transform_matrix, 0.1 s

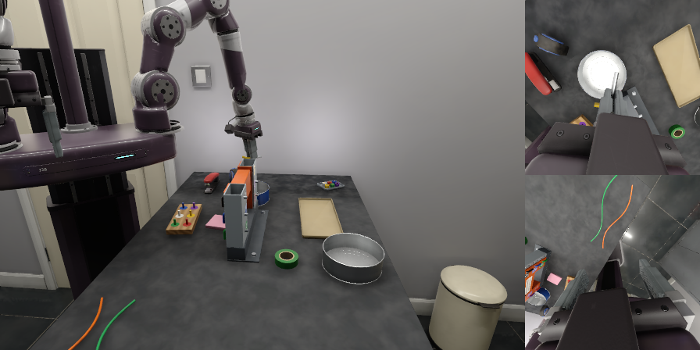R 331 -111 369, 0 0 -100, 0 -100 0, 94. L 37 508 187, -3 18 -98, 99 17 0, 7. Base. Camera 927 -55 501, -77 53 -35, 57 82 -1
right matrix: 1.000 0.000 -0.002 0.331 0.000 -1.000 -0.002 -0.111 -0.002 0.002 -1.000 0.369; gripper: 0.094
left matrix: -0.165 0.986 -0.029 0.037 0.969 0.167 0.184 0.508 0.186 0.003 -0.982 0.187; gripper: 0.007
base: 0.000 0.000 0.000

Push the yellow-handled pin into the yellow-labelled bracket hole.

right matrix: 1.000 0.000 -0.001 0.331 0.000 -1.000 -0.001 -0.110 -0.001 0.001 -1.000 0.369
left matrix: 0.087 0.996 0.026 0.009 0.979 -0.091 0.184 0.459 0.185 0.010 -0.983 0.203; gripper: 0.000
